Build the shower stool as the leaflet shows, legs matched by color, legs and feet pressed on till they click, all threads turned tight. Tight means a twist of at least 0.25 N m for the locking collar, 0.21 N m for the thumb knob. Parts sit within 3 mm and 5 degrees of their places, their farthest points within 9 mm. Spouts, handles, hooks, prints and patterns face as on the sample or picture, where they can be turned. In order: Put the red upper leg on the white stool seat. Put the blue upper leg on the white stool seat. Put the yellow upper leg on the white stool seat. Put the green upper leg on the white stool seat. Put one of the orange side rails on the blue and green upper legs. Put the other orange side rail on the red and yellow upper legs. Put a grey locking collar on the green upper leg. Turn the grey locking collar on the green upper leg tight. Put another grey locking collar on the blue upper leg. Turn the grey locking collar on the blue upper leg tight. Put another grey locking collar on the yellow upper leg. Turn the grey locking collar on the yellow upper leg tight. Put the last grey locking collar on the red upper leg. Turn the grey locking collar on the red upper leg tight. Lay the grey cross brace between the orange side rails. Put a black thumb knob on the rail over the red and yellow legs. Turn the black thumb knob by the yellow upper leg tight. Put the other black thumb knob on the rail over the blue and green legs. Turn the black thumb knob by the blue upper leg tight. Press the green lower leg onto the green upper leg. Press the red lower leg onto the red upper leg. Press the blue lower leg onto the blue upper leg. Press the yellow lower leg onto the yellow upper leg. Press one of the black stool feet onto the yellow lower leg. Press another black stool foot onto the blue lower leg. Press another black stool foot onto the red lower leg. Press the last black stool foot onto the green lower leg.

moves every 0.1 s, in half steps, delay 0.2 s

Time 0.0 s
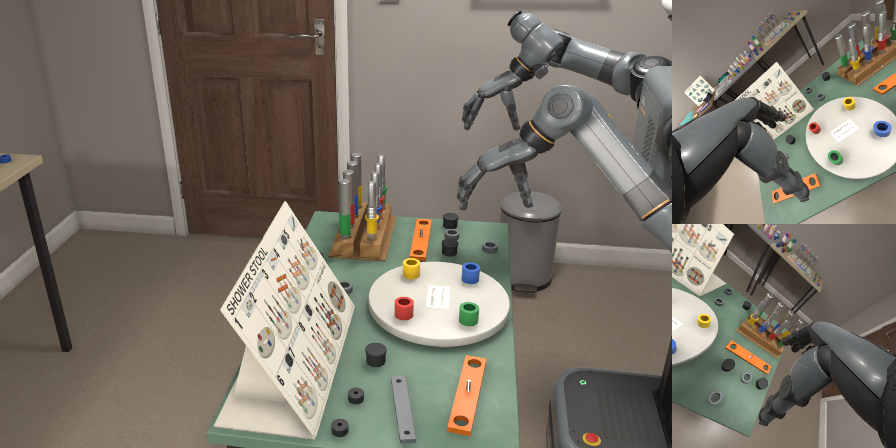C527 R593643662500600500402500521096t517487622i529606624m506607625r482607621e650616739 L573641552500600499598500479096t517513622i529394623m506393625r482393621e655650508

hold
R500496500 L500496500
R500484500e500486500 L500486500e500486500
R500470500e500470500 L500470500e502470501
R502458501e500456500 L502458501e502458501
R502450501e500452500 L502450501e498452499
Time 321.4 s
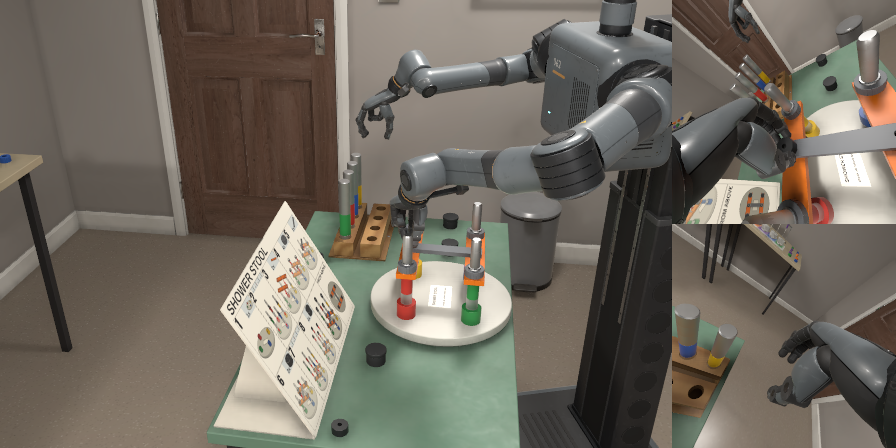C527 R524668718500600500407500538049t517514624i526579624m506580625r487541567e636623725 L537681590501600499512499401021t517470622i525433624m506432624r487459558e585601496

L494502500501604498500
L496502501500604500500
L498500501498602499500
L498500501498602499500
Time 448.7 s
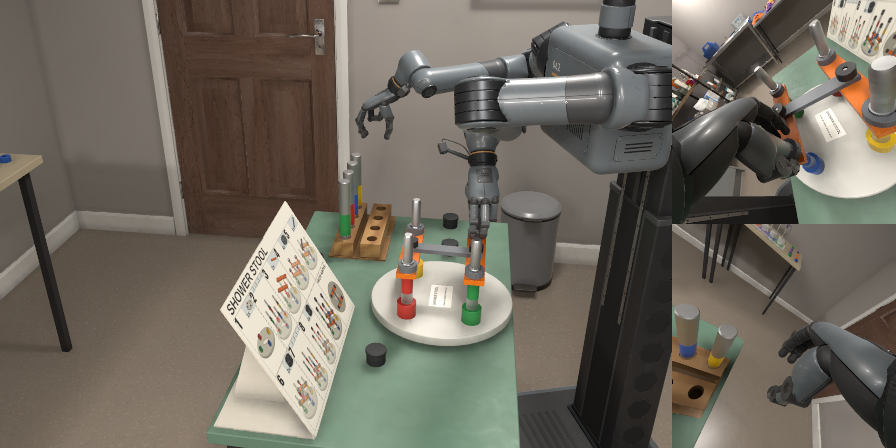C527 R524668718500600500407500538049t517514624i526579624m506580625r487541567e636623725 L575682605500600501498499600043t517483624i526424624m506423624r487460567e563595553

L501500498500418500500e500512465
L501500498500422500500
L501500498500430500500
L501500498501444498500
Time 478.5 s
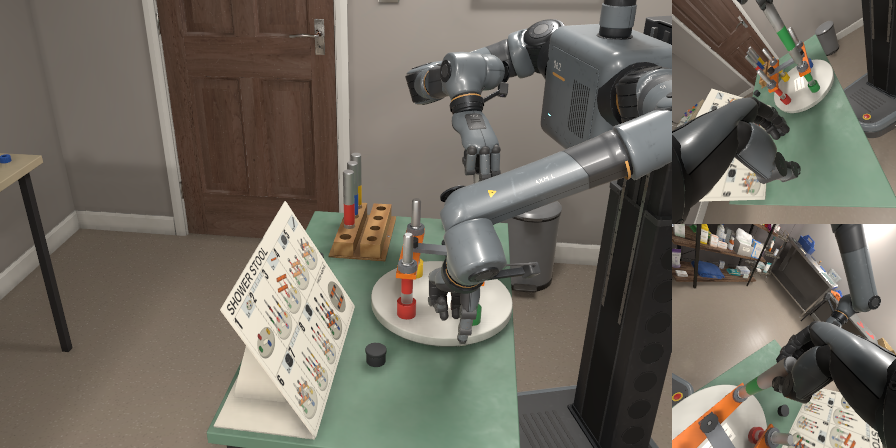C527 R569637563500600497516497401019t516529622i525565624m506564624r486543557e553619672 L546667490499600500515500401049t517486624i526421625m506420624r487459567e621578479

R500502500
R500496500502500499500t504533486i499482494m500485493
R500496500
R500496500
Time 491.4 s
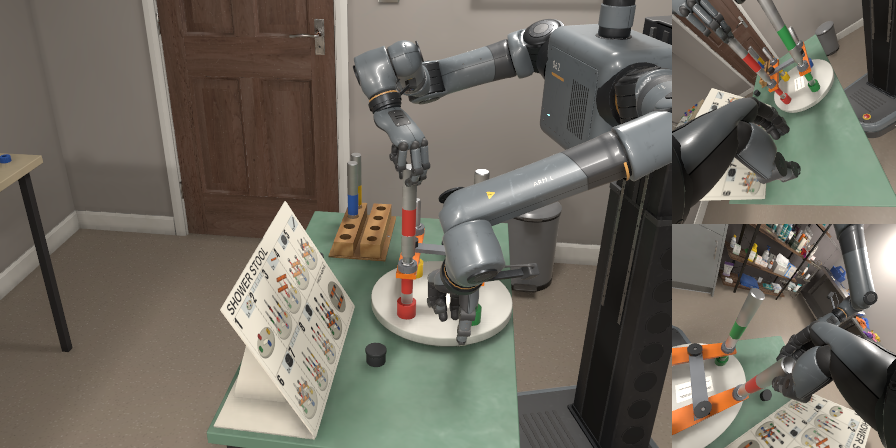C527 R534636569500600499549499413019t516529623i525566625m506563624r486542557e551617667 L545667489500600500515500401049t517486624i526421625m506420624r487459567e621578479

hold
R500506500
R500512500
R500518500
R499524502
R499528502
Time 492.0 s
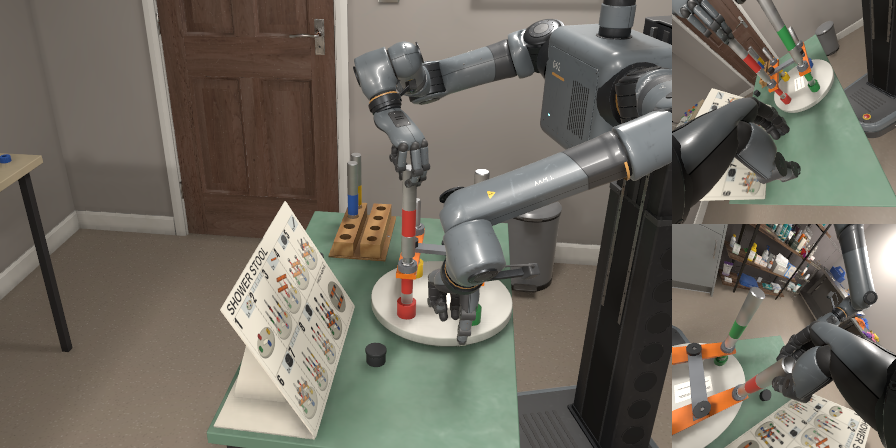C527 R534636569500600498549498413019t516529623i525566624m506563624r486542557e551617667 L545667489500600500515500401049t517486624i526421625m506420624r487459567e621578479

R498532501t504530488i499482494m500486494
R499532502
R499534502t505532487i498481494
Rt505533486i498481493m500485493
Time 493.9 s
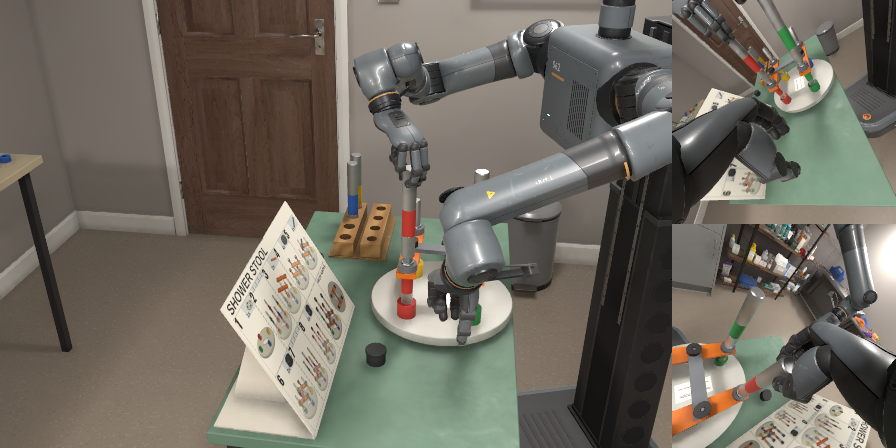C527 R533636569500600498548498413019t516529622i525566625m506563624r486542557e551617667 L545667489500600500515500401049t517486624i526421625m506420624r487459567e621578479

hold
R500500500t500499500i500502500m500502500
Rt500499500i500502500m500502500
R500498500t500497500i500503500m500504500
R502482501t500490500i501508500m500510500r500499504
R502458501m500510501r500498506
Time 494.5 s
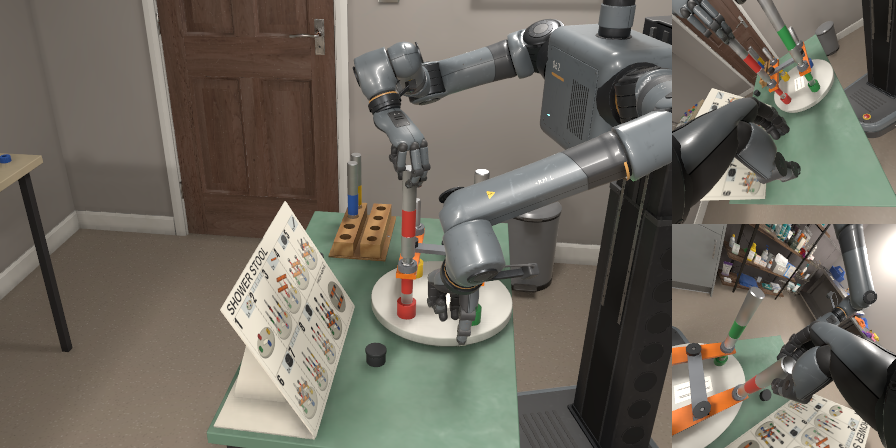C527 R533636569500600498549498413026t516526623i526570625m506566624r486542557e551617667 L545667489500600500515500401049t517486624i526421625m506420624r487459567e621578479

R500434508t501494501r500498507
R496422520i500501500m500503500r500499505
R489446549r500500504
R481488584
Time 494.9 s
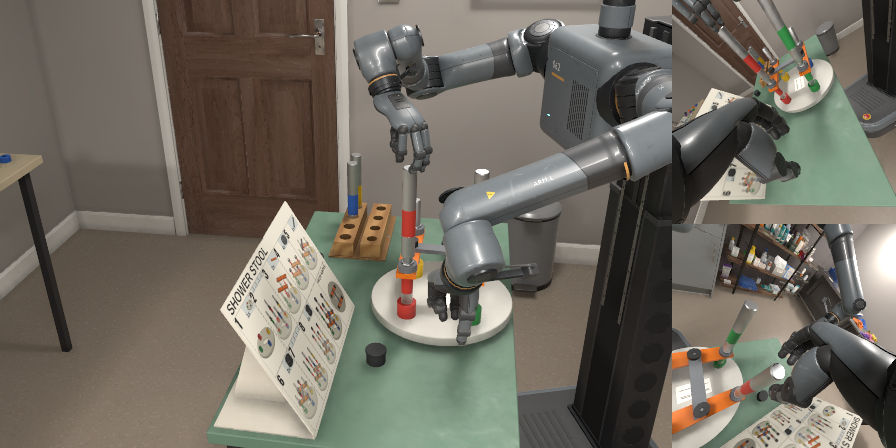C527 R533626570500600498549498413044t517517623i526577625m506576625r487540563e550614666 L545667489500600500515500401049t517486624i526421625m506420624r487459567e621578479

R477518604
R476528606
R479534604
R480538600502498501500e535510571
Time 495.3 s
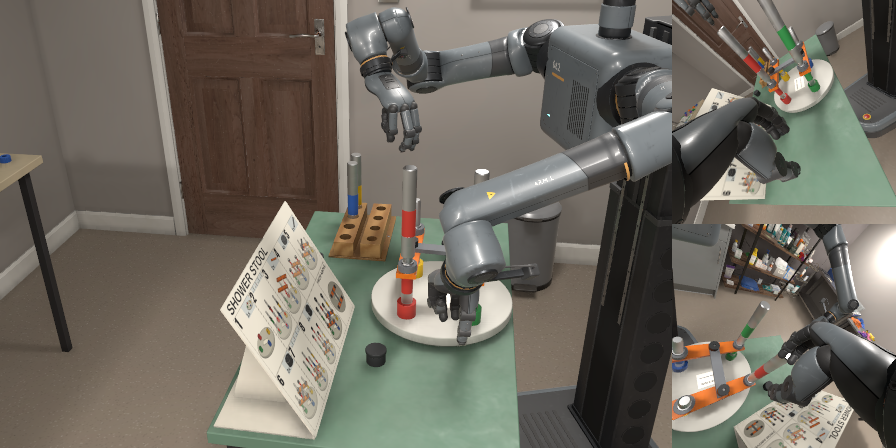C527 R529623588500600498548498413044t517516624i526577625m506577624r487540566e552613676 L545667489500600500515500401049t517486624i526421625m506420624r487459567e621578479

R478538600
R478536600502500499500
R478538600
R478538600
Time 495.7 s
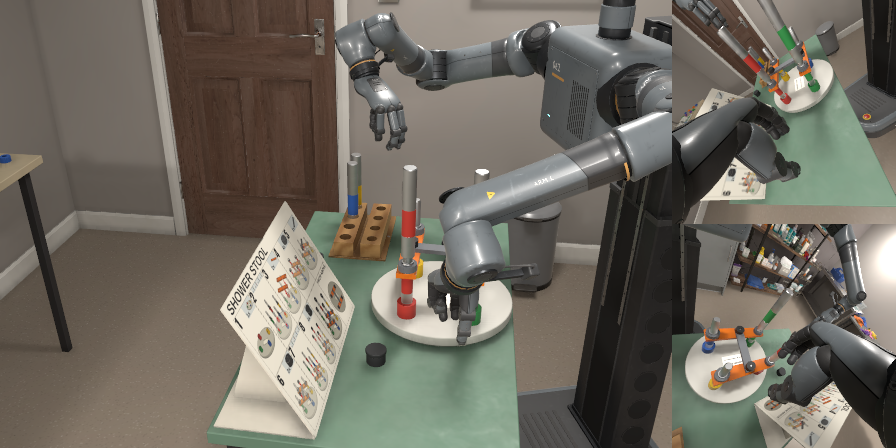C527 R524631610500600498549499413044t517516624i526577625m506577624r487540566e560616692 L545667489500600500515500401049t517486624i526421625m506420624r487459567e621578479

R478538600502500501500
R478538600
R478536598
R478536600
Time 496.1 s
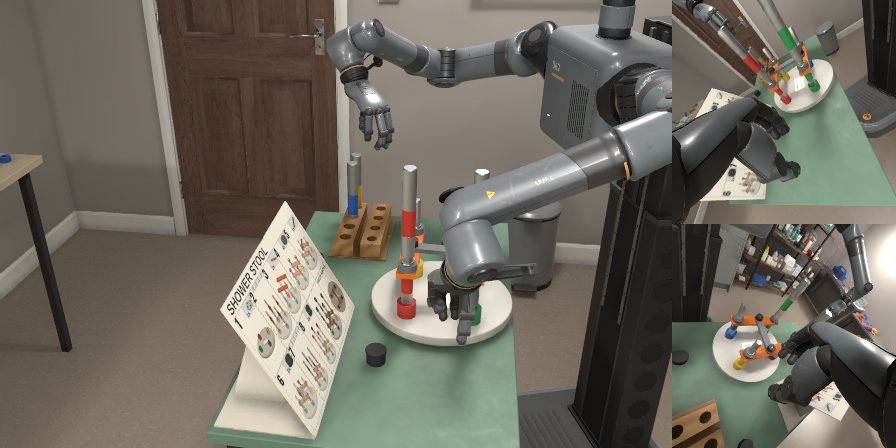C527 R519640632500600499549499413044t517516624i526577625m506577624r487540566e569618703 L545667489500600500515500401049t517486624i526421625m506420624r487459567e621578479

R478538600
R478540600502498501500
R478540600e518490518
R479542596504500501500
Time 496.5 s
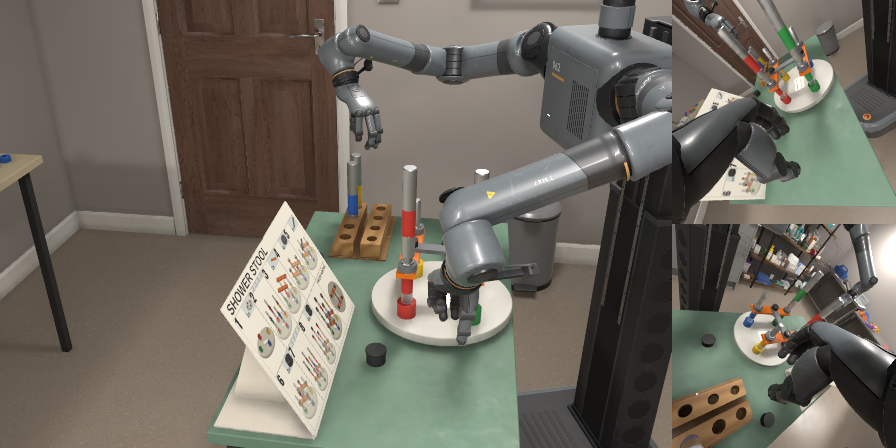C527 R514648654500600499549499413044t517516624i526577625m506577624r487540566e576618710 L545667489500600500515500401049t517486624i526421625m506420624r487459567e621578479

R481544588
R484546581
R486544560
R491540535
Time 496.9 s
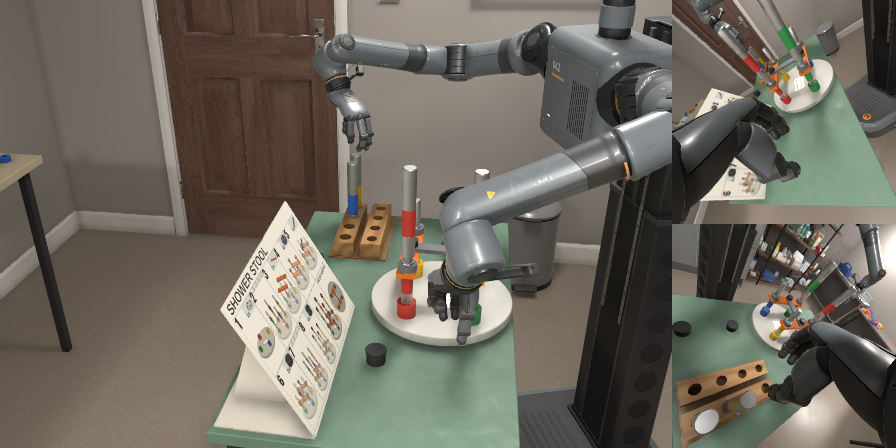C527 R509657674500600500549500413044t517516624i526577625m506577624r487540566e579617713 L545667489500600500515500401049t517486624i526421625m506420624r487459567e621578479

R497526518
hold
hold
R496516499
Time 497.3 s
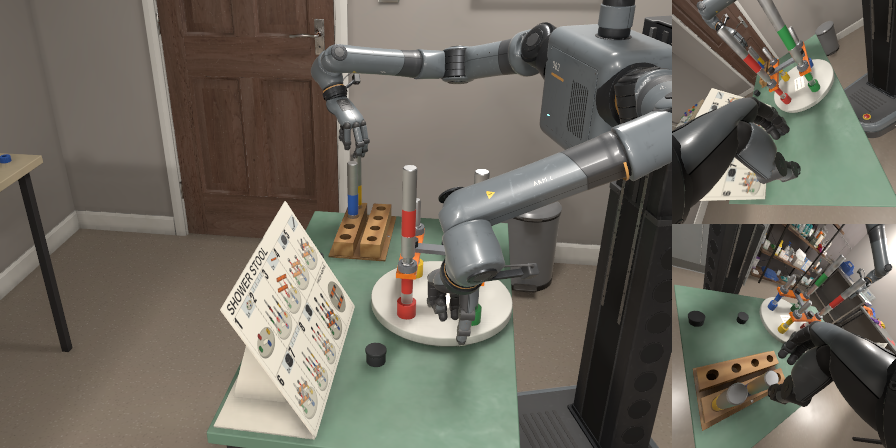C527 R507665682500600500549500413044t517516624i526577625m506577624r487540566e579619712 L545667489500600500515500401049t517486624i526421625m506420624r487459567e621578479

R494534498501500498500
R494542498
R496542499
R500538500
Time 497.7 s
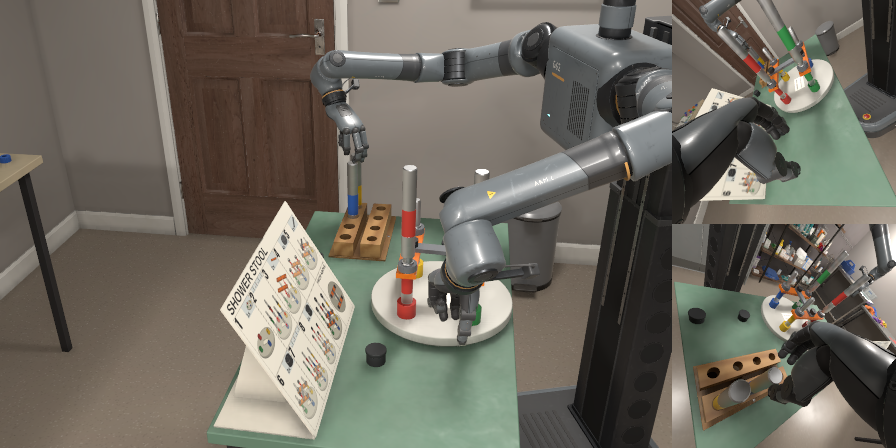C527 R507669681501600500549500413044t517516624i526577625m506577624r487540566e578620711 L545667489500600500515500401049t517486624i526421625m506420624r487459567e621578479

R502532499
R502526501
R501520502
R500512500
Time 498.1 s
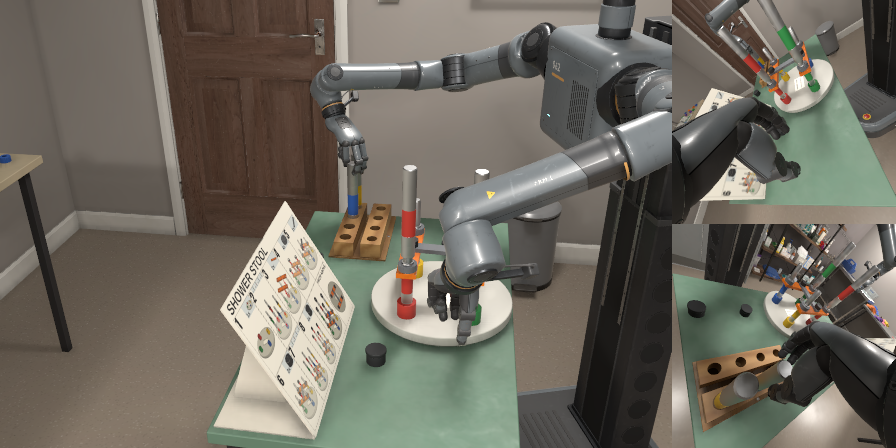C527 R507677681501600500549500413044t517516624i526577625m506577624r487540566e578623709 L545667489500600500515500401049t517486624i526421625m506420624r487459567e621578479

hold
hold
hold
Rt500506500i499494500m500495500
Rt500512500i499488500m500489500
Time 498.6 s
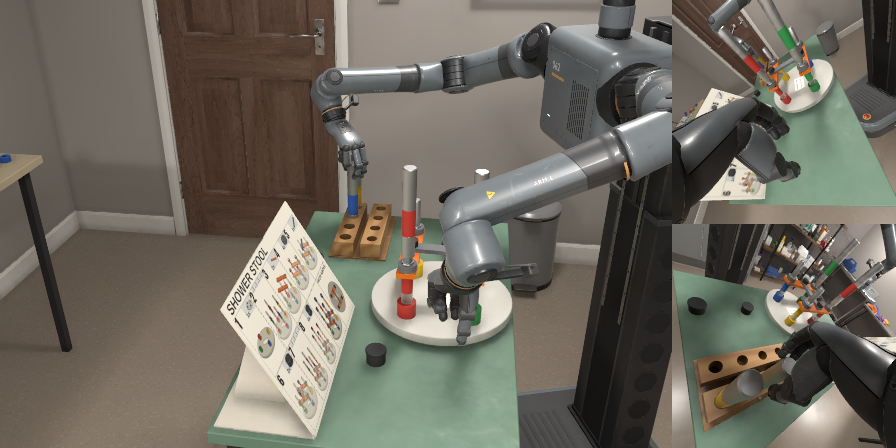C527 R507679681500600501549500413044t517516624i526577625m506577624r487540566e578624709 L545667489500600500515500401049t517486624i526421625m506420624r487459567e621578479

Rt500512500i499487500m500488500
Rt500510500i499494500m500490500
Rt500499500i500499500m500495500
Rt501508497i499493498m500497498
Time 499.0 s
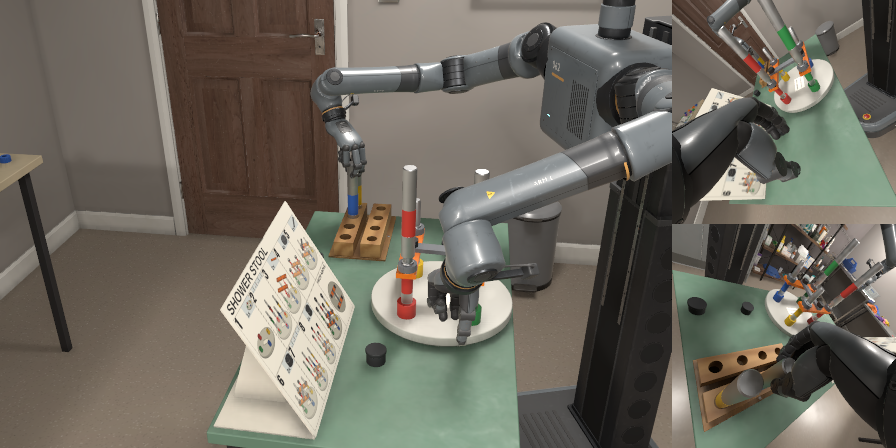C527 R507679681500600501549500413024t517526624i525566625m506566625r487540566e578624709 L545667489500600500515500401049t517486624i526421625m506420624r487459567e621578479

Rt503524491i499485495m500491495r500500498
Rt503529490i499485495m500489495r500500497
R500488500t503528490i499484495r500500497
R500466500t503529489i499483494m500488495r500500497
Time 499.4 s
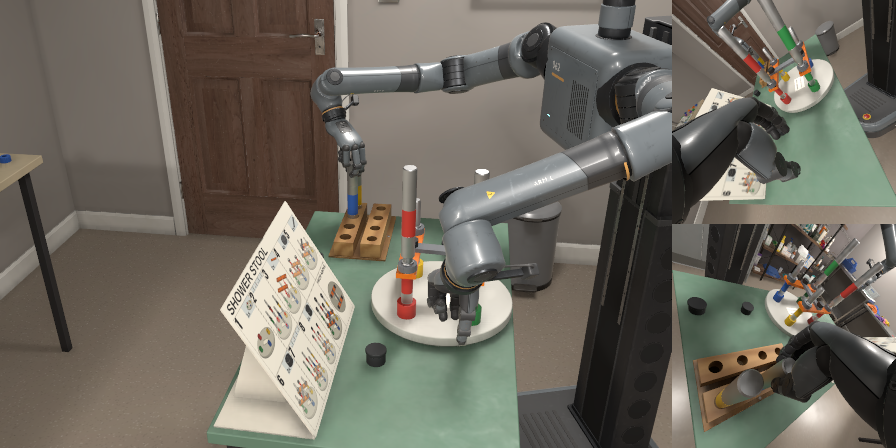C527 R507679681500600501549500413021t517527623i525565625m506564624r487540565e578624709 L545667489500600500515500401049t517486624i526421625m506420624r487459567e621578479

R500438500r500500497
R502418499r500500497e501464517
R515412486500498500500t505530488i499482494m500487494r500500497e508462521
R534420464500494500500t505532487i498481493m500486494e518458529
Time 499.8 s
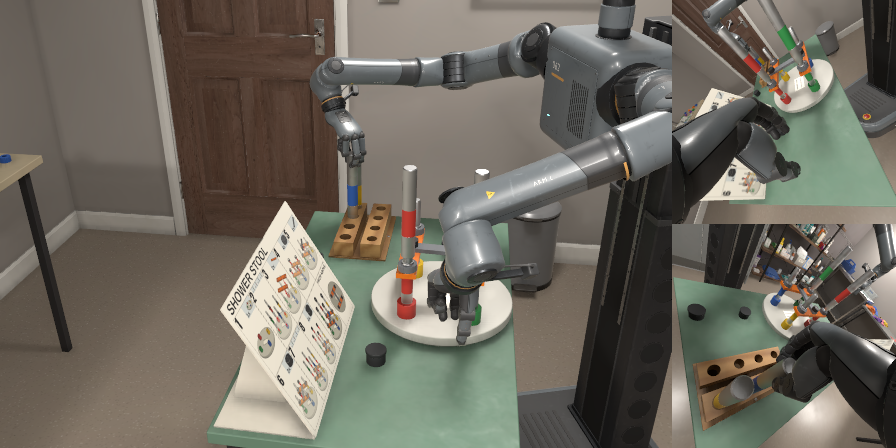C527 R507670681500600501549500413020t516528623i525565625m506564624r487540561e578622710 L545667489500600500515500401049t517486624i526421625m506420624r487459567e621578479

R550434444498490499500r500501498e524460530
R558444434498484499500t505531488r500501498
R561450431498480499500t505530488i499482494m500487494
R561454431499480498500t505529489r500501499 L500500500
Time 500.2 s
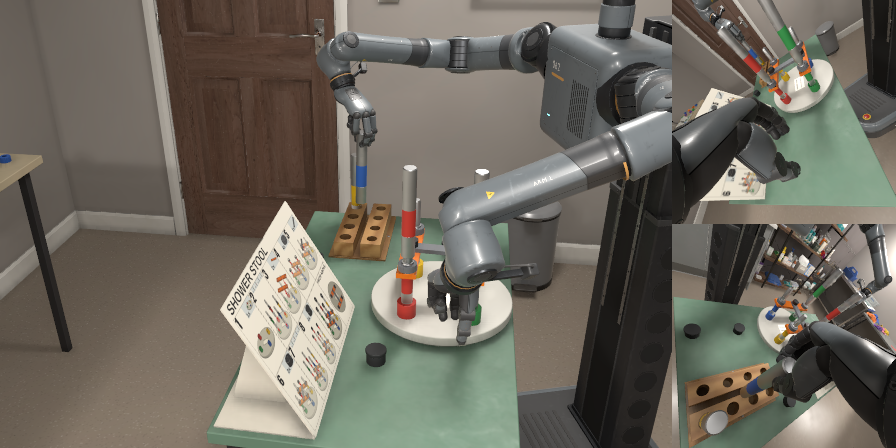C527 R515654673500600500554500416020t516528623i525565625m506564624r487541558e581613716 L545667489500600500515500401049t517486624i526421625m506420624r487459567e621578479

R561456431499480498500
R563456429498480499500t504528490i499483494m500488495r500501499
R563456429498480499500t504527490
R563456429499478498500m500489495
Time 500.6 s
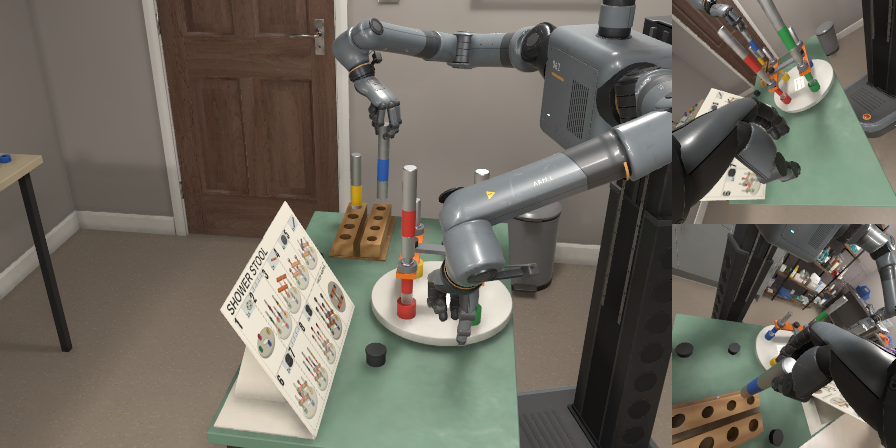C527 R528644657500600500566500425020t517528623i525565625m506564624r487542557e583610718 L545667489500600500515500401049t517486624i526421625m506420624r487459567e621578479

R562458427499478498500
R561460429498480499500
R561458429498480499500
R563456429499478498500e461494471
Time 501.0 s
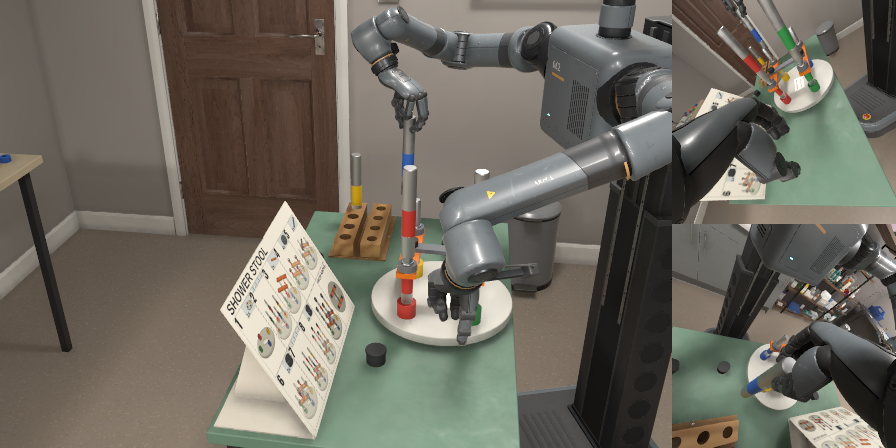C527 R542634642500600500577500437020t517528623i525565625m506564624r486543556e580610716 L545667489500600500515500401049t517486624i526421625m506420624r487459567e621578479

R563458429501478498500
R562458427500480500500
R562460427498480499500
R564462427499480498500
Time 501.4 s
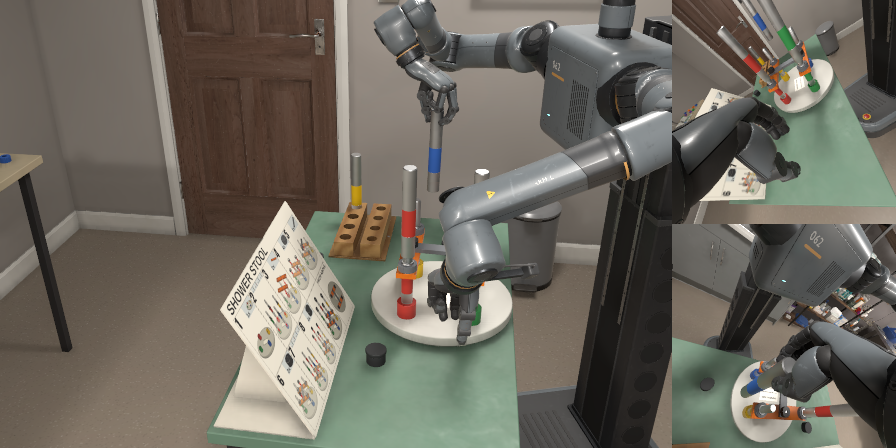C527 R556625627500600501587500450020t517528623i525565625m506564624r486543556e572609709 L545667489500600500515500401049t517486624i526421625m506420624r487459567e621578479

R561468431499484498500
R557476438498488499500
R544488451498494499500
R531504466498498499500
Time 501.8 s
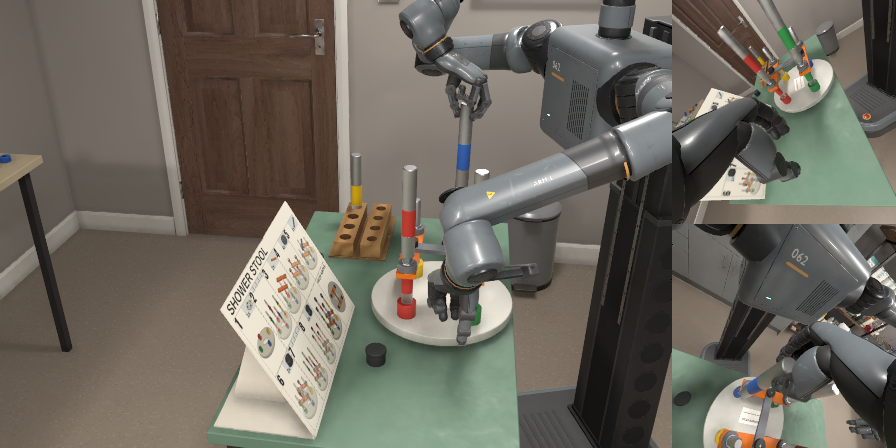C527 R570618612501600501593499462020t517528623i525565625m506564624r486543556e560608697 L545667489500600500515500401049t517486624i526421625m506420624r487459567e621578479

R518510481
hold
hold
R500500500
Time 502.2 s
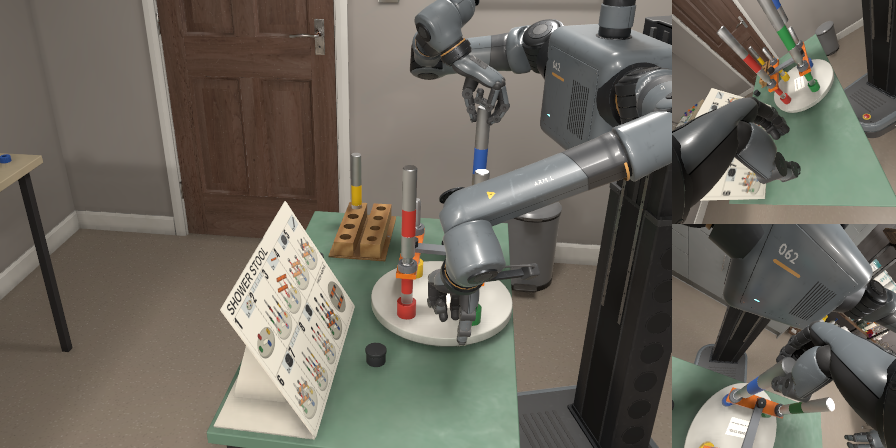C527 R576618605501600500593499464020t517528623i525565625m506564624r486543556e556608689 L545667489500600500515500401049t517486624i526421625m506420624r487459567e621578479

R500500500
R500502500
R502506501
R502510501
R504512501
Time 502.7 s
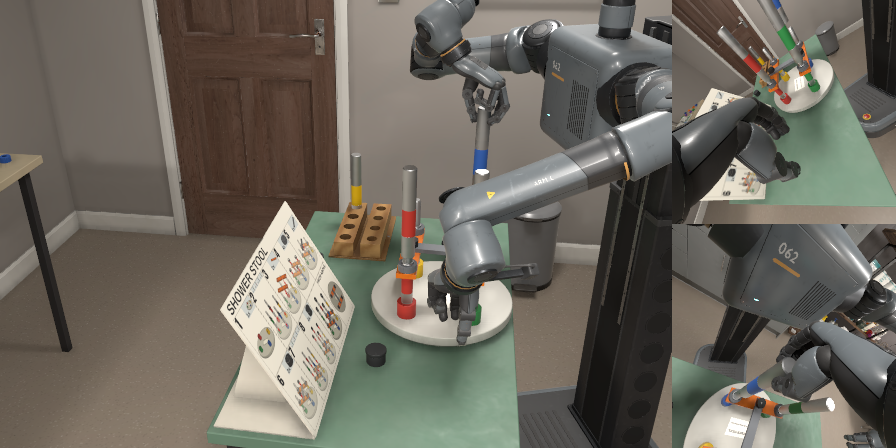C527 R576618605501600500593499464020t517528623i525565625m506564624r486543556e556608690 L545667489500600500515500401049t517486624i526421625m506420624r487459567e621578479

R504512501
R502510499
R502510499
R502510501
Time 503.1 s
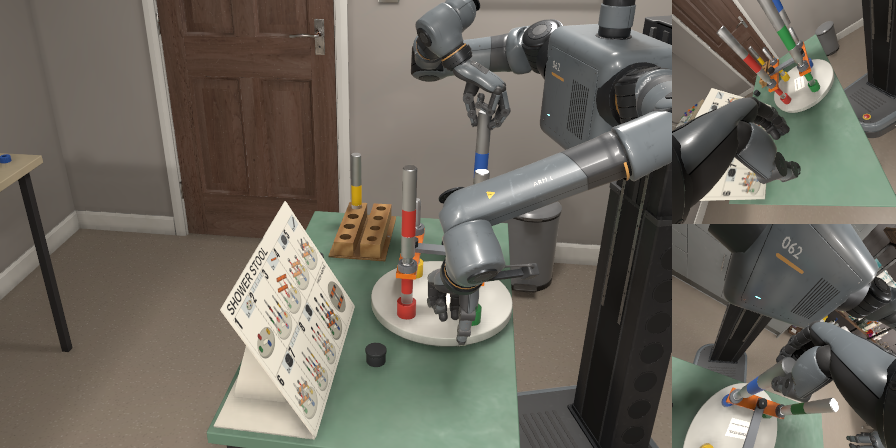C527 R577621605501600500593499464020t517528623i525565625m506564624r486543556e557610690 L545667489500600500515500401049t517486624i526421625m506420624r487459567e621578479

R502510501
R502510501
R502510501
R500512500
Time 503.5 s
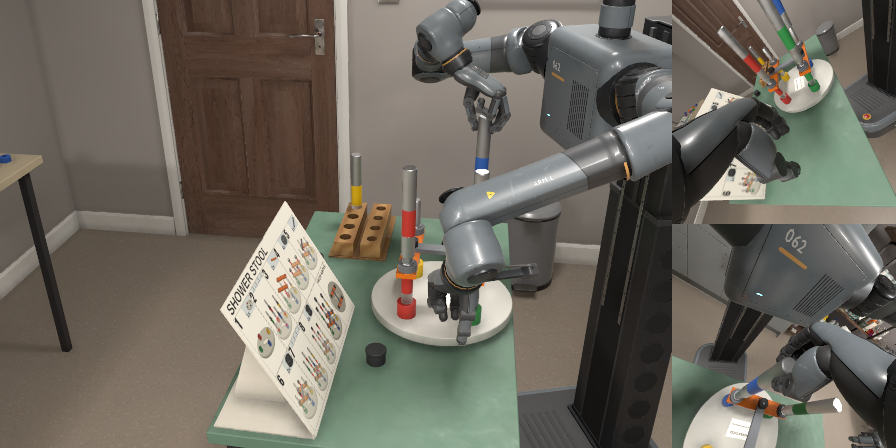C527 R577623605501600500593499464020t517528623i525565625m506564624r486543556e557611691 L545667489500600500515500401049t517486624i526421625m506420624r487459567e621578479

R498512499
R499510498501498498500
R499510498502498499500
R499510498
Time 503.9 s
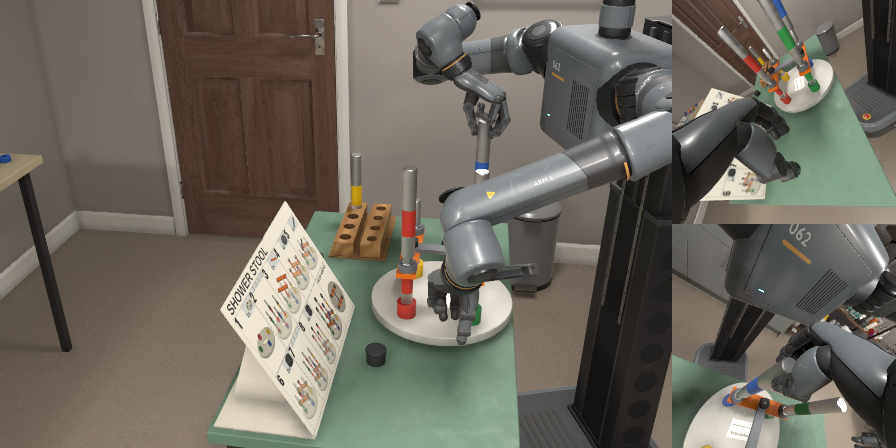C527 R577626605501600500593499464020t517528623i525565625m506564624r486543556e558612691 L545667489500600500515500401049t517486624i526421625m506420624r487459567e621578479

R499510498
R499510498501500498500
R500510500
R500510500
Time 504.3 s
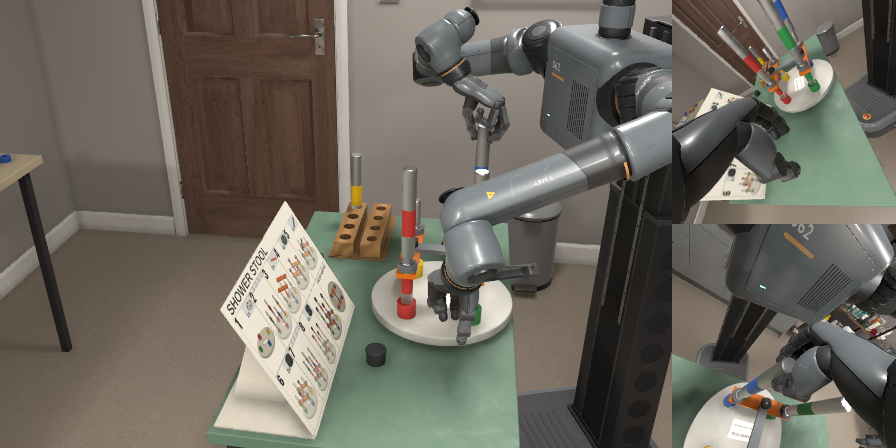C527 R576628604502600501594499465020t517528623i525565625m506564624r486543556e558613690 L545667489500600500515500401049t517486624i526421625m506420624r487459567e621578479

R500510500
R502512501e503498505
R502512501
R500510500
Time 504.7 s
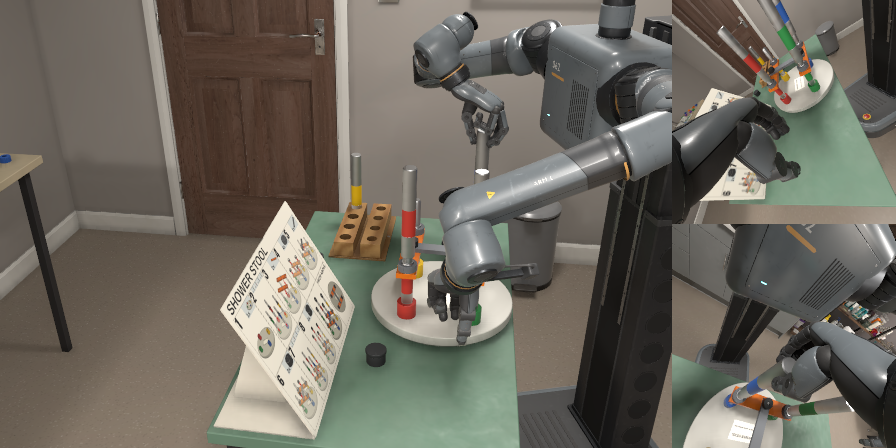C527 R576631604503600501594498465020t517528623i525565625m506564624r486543556e558614690 L545667489500600500515500401049t517486624i526421625m506420624r487459567e621578479

R500510500
R500510500
R500510500
R500510500
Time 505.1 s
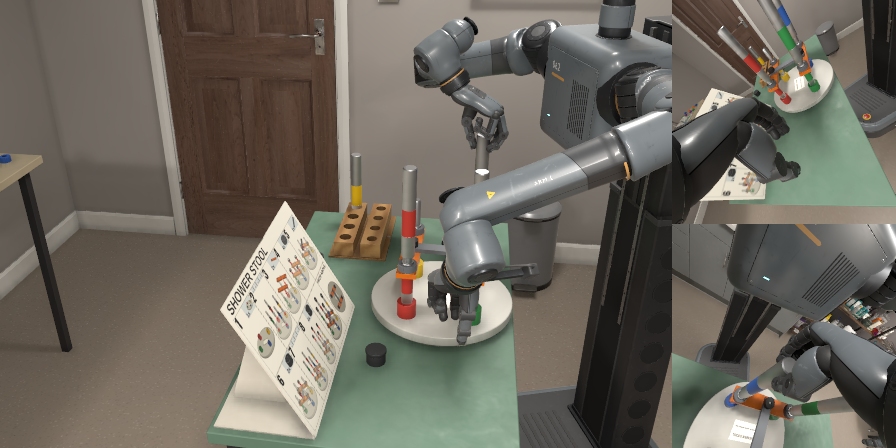C527 R576633604503600501594498465020t517528623i525565625m506564624r486543556e559615691 L545667489500600500515500401049t517486624i526421625m506420624r487459567e621578479

R502512501
R502512501
hold
R500504500
